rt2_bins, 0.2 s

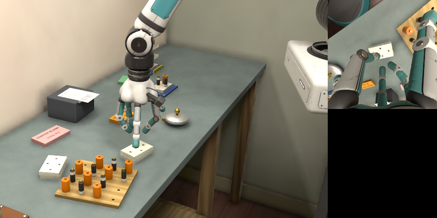R 565 29 95, 0 -1 -100, 97 -22 0, 28, tips 0 -22 147, 110 -36 132, 13 18 147, -12 18 146, -113 -37 129. Camera 437 1116 673, 5 -90 -43, -100 -8 5

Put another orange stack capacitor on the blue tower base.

0 132 165 127 128 127 134 210 128 128 128 128 128 128 128 128 128 128 128 128 128 128 128
